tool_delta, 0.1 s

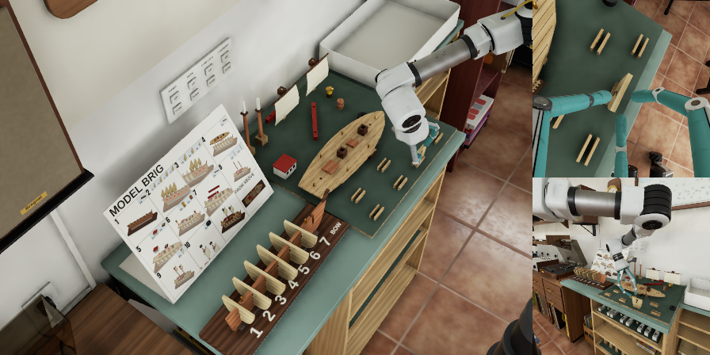R 350 1202 1100, 30 87 38, 78 0 -62, 29, tips 0 -21 199, 18 11 200, -18 10 199. Base. Camera 2112, -4 76 64, 100 6 0

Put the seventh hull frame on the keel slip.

R496500505500500499501t500500500i500500500m500500500 B500500500
